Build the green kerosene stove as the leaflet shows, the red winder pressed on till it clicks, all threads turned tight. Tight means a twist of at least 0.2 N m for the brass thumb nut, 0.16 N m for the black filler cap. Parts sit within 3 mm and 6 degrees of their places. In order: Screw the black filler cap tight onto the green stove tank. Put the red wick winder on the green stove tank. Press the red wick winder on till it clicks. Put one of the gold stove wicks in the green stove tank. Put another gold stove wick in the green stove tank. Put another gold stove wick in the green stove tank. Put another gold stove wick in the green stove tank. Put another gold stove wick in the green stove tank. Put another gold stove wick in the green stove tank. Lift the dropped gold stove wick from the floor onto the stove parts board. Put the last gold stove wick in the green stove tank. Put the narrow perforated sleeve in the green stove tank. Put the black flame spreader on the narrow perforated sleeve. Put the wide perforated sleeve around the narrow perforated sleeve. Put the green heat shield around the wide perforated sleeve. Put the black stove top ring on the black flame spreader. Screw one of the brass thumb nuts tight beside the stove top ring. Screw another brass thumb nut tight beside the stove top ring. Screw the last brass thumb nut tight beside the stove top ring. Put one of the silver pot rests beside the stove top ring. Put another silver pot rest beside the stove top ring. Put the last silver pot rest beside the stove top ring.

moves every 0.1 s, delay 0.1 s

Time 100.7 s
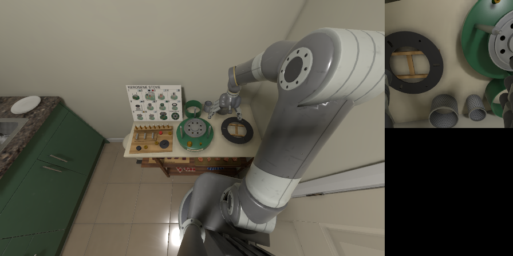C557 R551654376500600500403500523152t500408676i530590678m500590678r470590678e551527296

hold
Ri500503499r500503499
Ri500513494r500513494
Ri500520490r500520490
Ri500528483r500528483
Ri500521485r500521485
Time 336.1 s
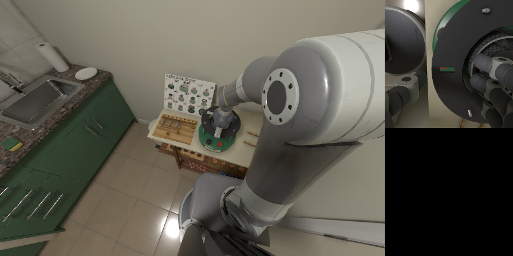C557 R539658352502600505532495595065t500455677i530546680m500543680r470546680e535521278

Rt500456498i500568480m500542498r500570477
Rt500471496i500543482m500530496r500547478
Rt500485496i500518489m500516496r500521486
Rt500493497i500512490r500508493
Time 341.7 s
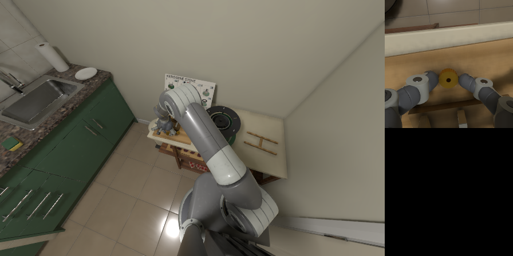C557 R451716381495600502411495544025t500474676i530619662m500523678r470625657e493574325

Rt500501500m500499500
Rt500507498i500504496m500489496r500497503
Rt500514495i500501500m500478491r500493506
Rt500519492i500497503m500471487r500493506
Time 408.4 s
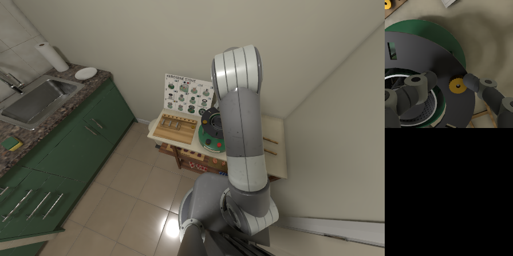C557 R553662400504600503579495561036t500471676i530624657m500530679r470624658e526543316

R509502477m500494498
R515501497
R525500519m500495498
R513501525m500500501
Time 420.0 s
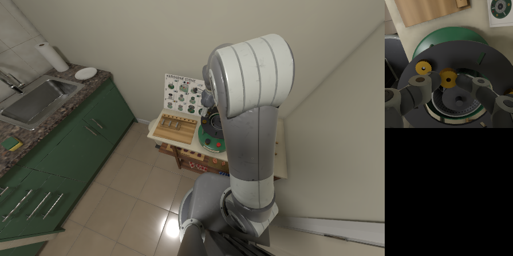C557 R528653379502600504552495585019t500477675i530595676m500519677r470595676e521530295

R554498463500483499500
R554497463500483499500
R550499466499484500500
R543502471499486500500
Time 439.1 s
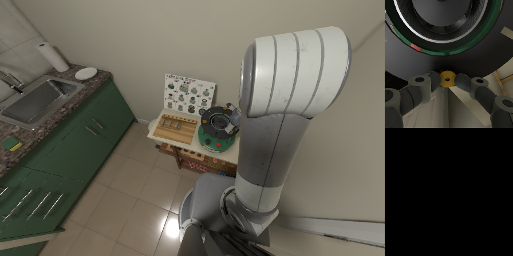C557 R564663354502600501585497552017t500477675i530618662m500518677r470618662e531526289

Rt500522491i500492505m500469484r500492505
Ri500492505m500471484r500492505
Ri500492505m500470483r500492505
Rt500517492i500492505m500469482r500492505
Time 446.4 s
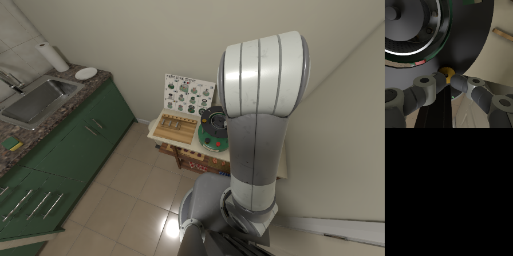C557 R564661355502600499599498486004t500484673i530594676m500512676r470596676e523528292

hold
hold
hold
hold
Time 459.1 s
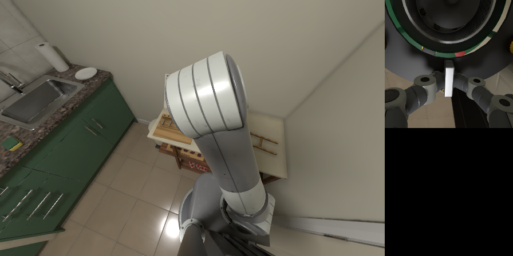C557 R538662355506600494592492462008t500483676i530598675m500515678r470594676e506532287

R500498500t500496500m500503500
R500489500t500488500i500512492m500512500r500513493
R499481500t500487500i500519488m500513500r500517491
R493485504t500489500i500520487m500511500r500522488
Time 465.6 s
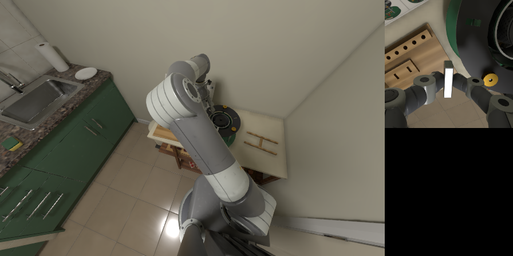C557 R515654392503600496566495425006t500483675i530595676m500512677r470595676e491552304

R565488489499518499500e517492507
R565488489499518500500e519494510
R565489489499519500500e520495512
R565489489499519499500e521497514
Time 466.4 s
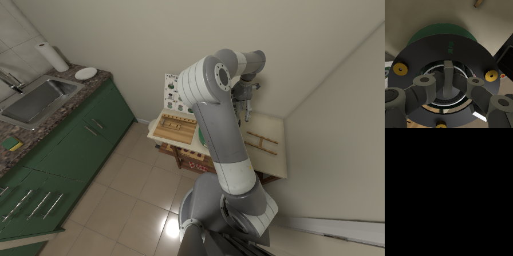C557 R568647383501600494519494402006t500483675i530595676m500512677r470595676e507547313

R510526499
R503516500500501499500
R500505499
hold
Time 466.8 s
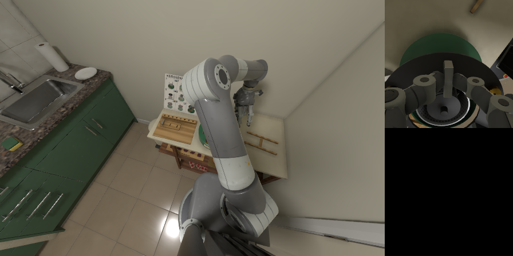C557 R573656382501600493514493401006t500483675i530595676m500512677r470595676e509552319

hold
hold
hold
R500502501
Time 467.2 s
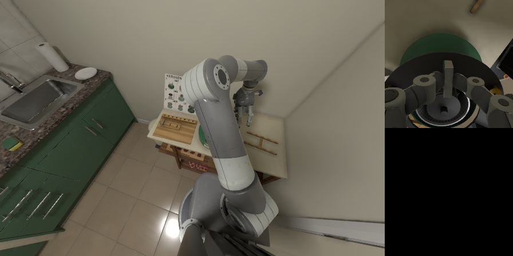C557 R573656382501600493514493401006t500483675i530595676m500512677r470595676e509552319

R501505503
R501508502500500499500
R501510500
R500511499
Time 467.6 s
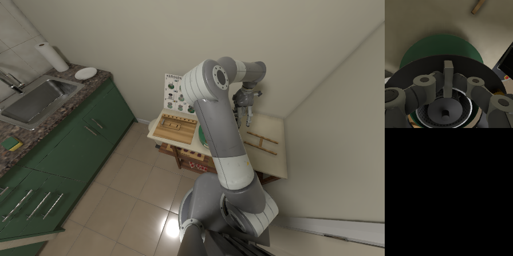C557 R573658382502600493514493401006t500483675i530595676m500512677r470595676e509553320

R500511500
R501507500
R500502500
hold
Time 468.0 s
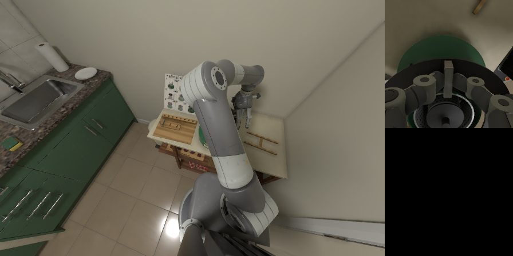C557 R573662382502600493514493401006t500483675i530595676m500512677r470595676e508555321

hold
hold
hold
R500499500t500507498m500490496
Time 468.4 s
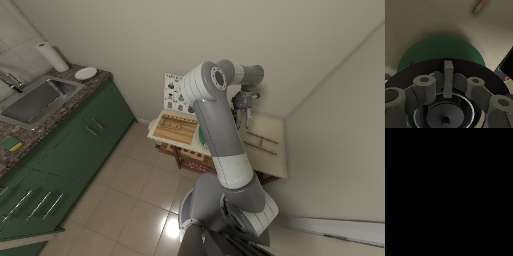C557 R573662382502600493514493401006t500483675i530595676m500512677r470595676e508555322

R500498500t500501500m500499500
Rt500498500m500501500
Rt500497500m500502500
Rt500496499m500503499
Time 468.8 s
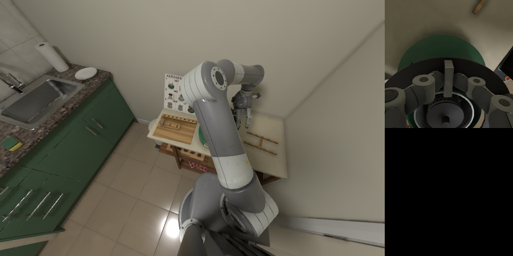C557 R573662382502600493514493401011t500481676i530595676m500515678r470595676e508555321

R501498500t500492500i500508496m500509500r500509496
R500487500t500487500i500516491m500515500r500519490
R500475500i500517490r500519489
R497472500500499500500i500516489r500515490
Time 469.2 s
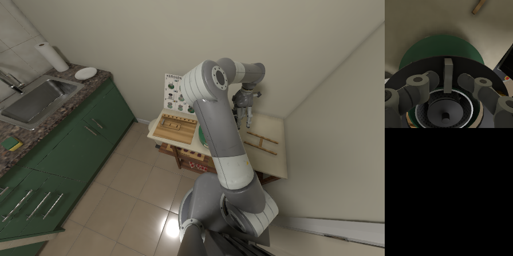C557 R573656382502600493514493401034t500470676i530608669m500527678r470611668e509553319

R490476501499497500500i500512491r500511491
R474489505499494501500i500509493r500510492
R459502508500490501500i500506496m500501500
R446509509500486500500i500504497
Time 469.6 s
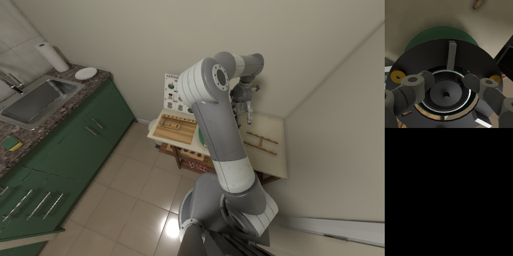C557 R565650384502600493521493403040t500467676i530620660m500530678r470623659e507550316

R439510510500485500500i500503498r500501499
R438511511501485501500
R438511511501484501500i500501499
R438511510500484500500r500502498
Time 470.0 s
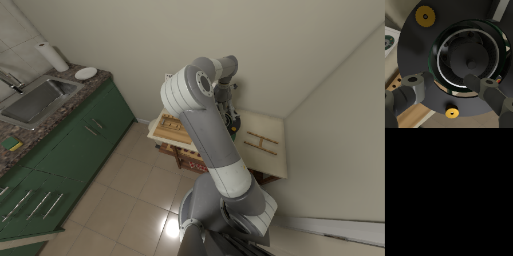C557 R539655389503600494543494410040t500467675i530625657m500531678r470623658e498551310

R437511510500484500500
R438510511500485501500
R438510511500485501500
R438510511501484501500
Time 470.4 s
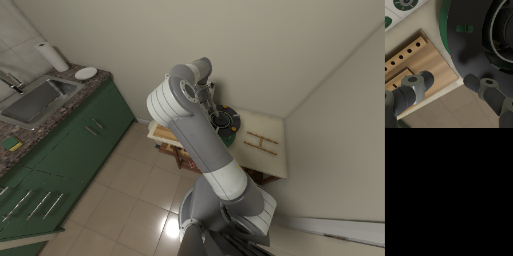C557 R511659393505600495563493423040t500467675i530624657m500531678r470623659e490555307

R438511511501484501500e482518500
R438511511500485501500
R438511511500485501500
R438510511501484501500
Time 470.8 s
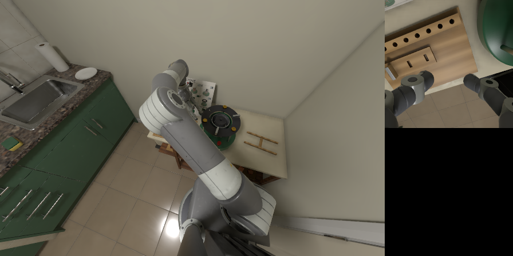C557 R483665398506600496580493440040t500467675i530624657m500531678r470623659e482564307

R439511511501484501500
R440514510500485501500
R443520511500486501500
R450533510501487501500
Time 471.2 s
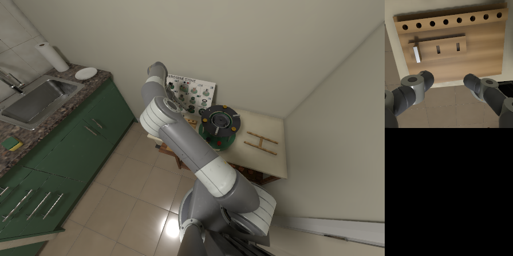C557 R456670403506600497592493461040t500467675i530624657m500531678r470623659e477576312

R460545508501490501500
R475554505500494501500
R488557503500497501500
R497548502
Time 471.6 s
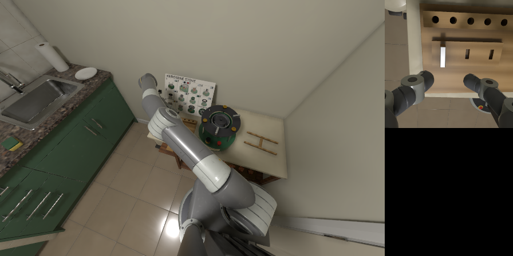C557 R441691405507600497596492474040t500467675i530624657m500531678r470623659e476596319

R500533502
R501516501
R502505501
R501500500
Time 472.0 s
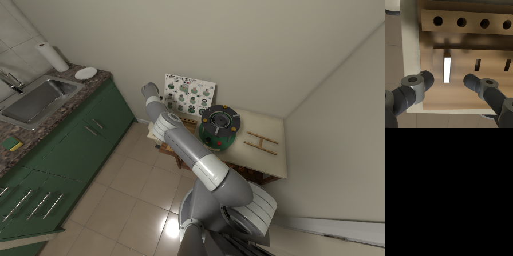C557 R440703406507600498596493474040t500467675i530624657m500531678r470623659e476606322

hold
R500501500t500503500m500496500r500502498
R500507500t500504500m500495500
R501515500t500504500
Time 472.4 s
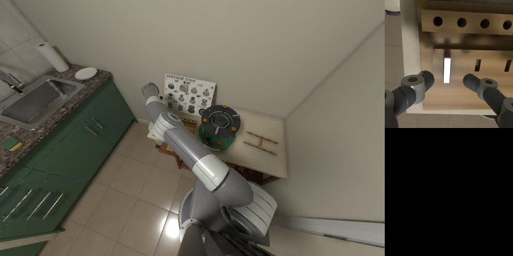C557 R440704406506600498596493474038t500468675i530624657m500529678r470623659e476605322

R501518500t500504500m500495500
R500515500t500504500m500495500
R500510500501499500500t500504500
R500506500t500504500m500495500
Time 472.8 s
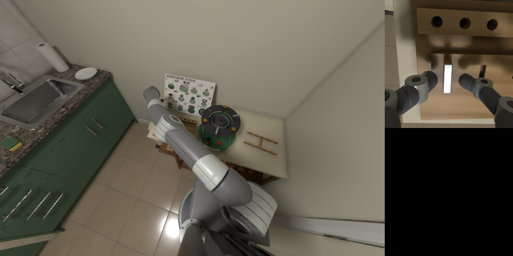C557 R440711406506600498596493474027t500473675i530624657m500523678r470622659e477610323

R500503500t500504500m500496500
Rt500504500m500495500
Rt500504500m500495500
Rt500504500m500495500
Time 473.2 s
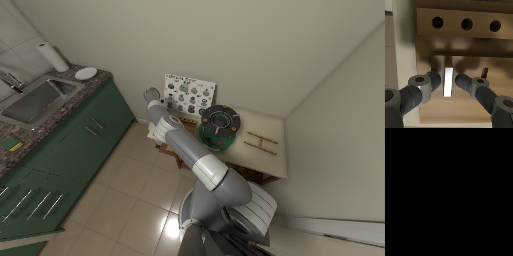C557 R440712406506600499597493475018t500477675i530624657m500518678r470622659e476611323

Rt500504500m500495500
Rt500504500m500495500
Rt500504500m500495500
Rt500501499m500496498r500502498
Rt500506497i500495505m500488494r500499500
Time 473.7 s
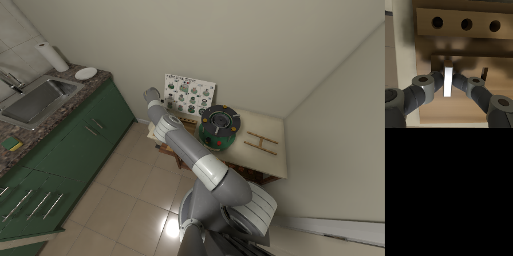C557 R440712406506600499597493475009t500481676i530624657m500513679r470622659e476611323

Rt500511495i500493506m500481490r500495504
Rt500513495i500493506m500480491r500493506
Rt500513495i500490508r500494505
R500498500i500494505r500495503
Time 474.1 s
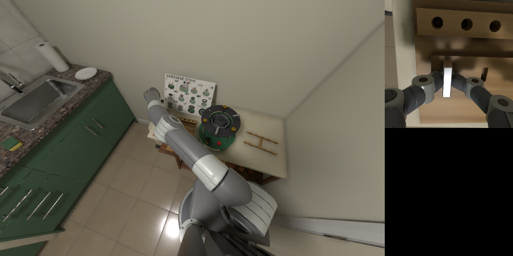C557 R440712406506600499597493475006t500482675i530616664m500511677r470615666e476611323

R500489500i500495503r500496503
R500476500i500497502r500498501
R500459499i500496502e496475493
R503448499i500495503e497468490
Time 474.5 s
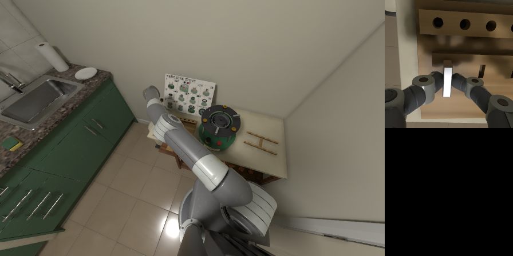C557 R440707406506600499597494475006t500482675i530609669m500511677r470608671e476607322

R511445499500498500500r500497502e499461490
R522449498499494500500i500495503r500495503e503457488
R537459497499489500500
R550469496500485500500
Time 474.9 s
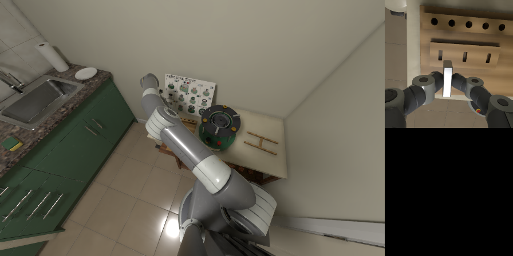C557 R445684406506600499598494479006t500482675i530604672m500511677r470606671e475590317

R556476495500484500500i500498501r500498501
R558478495499483499500
R559479495499483499500r500498501
R559479495500483499500
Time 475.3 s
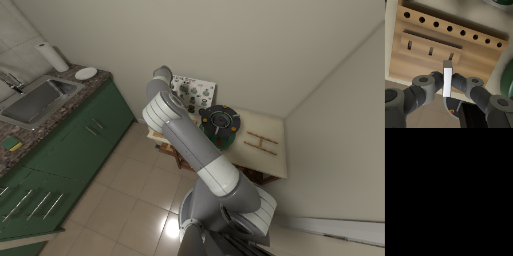C557 R471671403505600501600495506006t500482675i530601674m500511677r470602673e485565311

R560478495500483499500i500499500r500498501
R558478495499483499500
R559478496499483499500i500498501r500498501e528474497
R558479496500483499500i500497501r500498501e528476496
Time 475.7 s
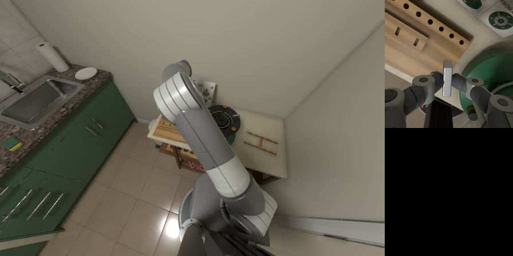C557 R494663401505600502596494529006t500482675i530599674m500511677r470601674e494554310

R558479495500484499500e531477496
R557479495500484500500e531479497
R549485496500486499500i500498501r500498500e526484498
R538492497500489499500e520490500
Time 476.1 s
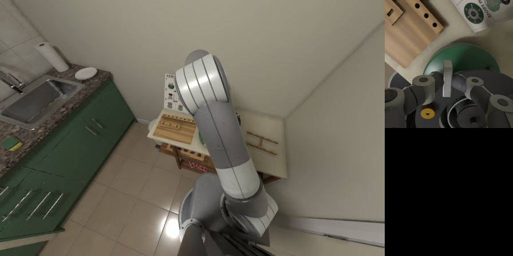C557 R520654399504600504585494552006t500482675i530596676m500511677r470599675e508543308

R523504498499493499500r500498501
R511513500499497499500r500497501
R504512500
hold
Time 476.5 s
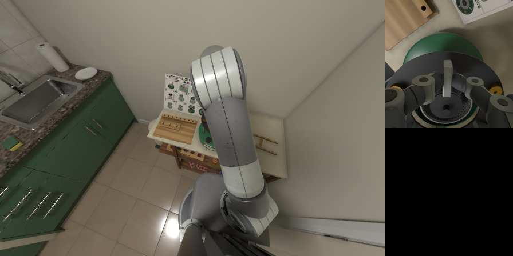C557 R531655399505600504578494562006t500482675i530595676m500511677r470596676e513541309

hold
hold
hold
hold
